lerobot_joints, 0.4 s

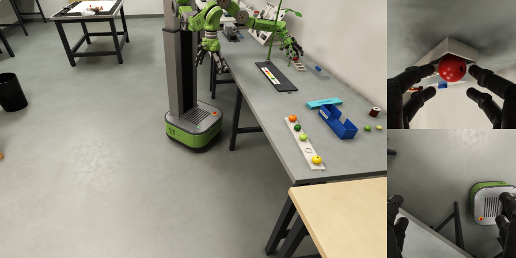R joints 33 -17 82 50 114 155 -96, 427 -419 974, 0 0 -100, -100 4 0, 126, tips 18 -74 147, 18 74 147, -18 74 147, -18 -74 147. L joints 34 10 31 40 67 -66 -144, 654 391 825, 74 -26 -62, 33 94 0, 46, tips 18 31 146, 18 -31 146, -18 -30 147, -18 31 146. Torso joints 741. Base. Camera 1023 -1334 1456, -47 61 -63, 80 61 -1
{"right_j1.pos": 32.7, "right_j2.pos": -16.8, "right_j3.pos": 82.4, "right_j4.pos": 49.6, "right_j5.pos": 114.3, "right_j6.pos": 154.5, "right_j7.pos": -96.0, "right_grip.pos": 100, "right_thumb_x.pos": 18.4, "right_thumb_y.pos": -73.8, "right_thumb_z.pos": 146.7, "right_index_x.pos": 18.4, "right_index_y.pos": 73.7, "right_index_z.pos": 146.7, "right_middle_x.pos": -18.4, "right_middle_y.pos": 73.7, "right_middle_z.pos": 146.7, "right_ring_x.pos": -18.4, "right_ring_y.pos": -73.7, "right_ring_z.pos": 146.7, "left_j1.pos": 33.9, "left_j2.pos": 10.3, "left_j3.pos": 31.4, "left_j4.pos": 40.3, "left_j5.pos": 67.3, "left_j6.pos": -66.4, "left_j7.pos": -143.9, "left_grip.pos": 36, "left_thumb_x.pos": 18.5, "left_thumb_y.pos": 30.5, "left_thumb_z.pos": 146.3, "left_index_x.pos": 18.4, "left_index_y.pos": -31.1, "left_index_z.pos": 146.2, "left_middle_x.pos": -18.4, "left_middle_y.pos": -30.4, "left_middle_z.pos": 146.8, "left_ring_x.pos": -18.4, "left_ring_y.pos": 30.6, "left_ring_z.pos": 146.4, "t1.pos": 740.5, "forward.pos": 0.0, "left.pos": 0.0, "turn_left.pos": 0.0}

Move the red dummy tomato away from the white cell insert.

{"right_j1.pos": 32.7, "right_j2.pos": -16.8, "right_j3.pos": 82.4, "right_j4.pos": 49.5, "right_j5.pos": 114.3, "right_j6.pos": 154.6, "right_j7.pos": -96.0, "right_grip.pos": 100, "right_thumb_x.pos": 18.4, "right_thumb_y.pos": -73.8, "right_thumb_z.pos": 146.7, "right_index_x.pos": 18.4, "right_index_y.pos": 73.6, "right_index_z.pos": 146.7, "right_middle_x.pos": -18.4, "right_middle_y.pos": 73.6, "right_middle_z.pos": 146.7, "right_ring_x.pos": -18.4, "right_ring_y.pos": -73.6, "right_ring_z.pos": 146.7, "left_j1.pos": 33.7, "left_j2.pos": 10.4, "left_j3.pos": 31.2, "left_j4.pos": 40.2, "left_j5.pos": 67.1, "left_j6.pos": -66.1, "left_j7.pos": -144.1, "left_grip.pos": 16, "left_thumb_x.pos": 18.4, "left_thumb_y.pos": 23.1, "left_thumb_z.pos": 146.4, "left_index_x.pos": 18.4, "left_index_y.pos": -19.7, "left_index_z.pos": 146.2, "left_middle_x.pos": -18.4, "left_middle_y.pos": -14.9, "left_middle_z.pos": 145.4, "left_ring_x.pos": -18.4, "left_ring_y.pos": 15.9, "left_ring_z.pos": 145.5, "t1.pos": 740.4, "forward.pos": 0.1, "left.pos": 0.1, "turn_left.pos": 0.0}
